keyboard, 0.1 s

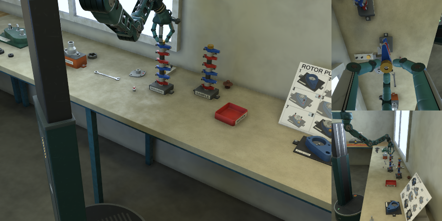R -2 758 1860, 0 100 0, -92 0 -39, 33, tips 0 -25 152, 22 12 152, -21 12 152. Base. Camera 1037, 1 53 85, 100 -2 0

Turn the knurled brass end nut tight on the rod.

> q10 x2 thumb 0 1 0
